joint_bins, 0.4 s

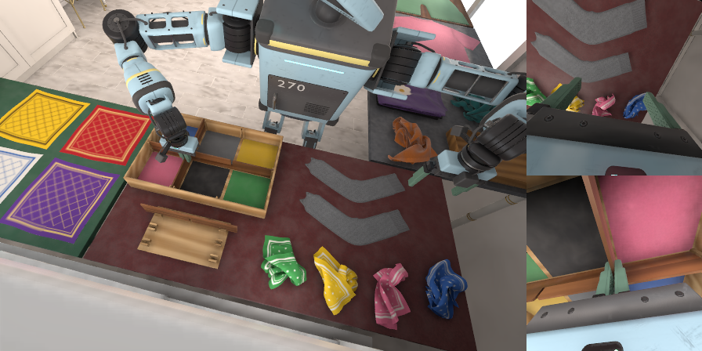R joints 105 76 -105 124 80 -76 48, 348 -364 54, -9 0 -100, 1 -100 0, 4. L joints 143 80 -108 122 -79 99 -137, 374 396 260, -1 1 -100, -1 100 1, 110. Torso joints 445. Base. Camera 785 -43 793, -51 -4 -86, -22 97 9

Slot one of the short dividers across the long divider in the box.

124 126 127 125 125 132 128 1 128 128 128 128 128 128 128 255 128 128 128 128
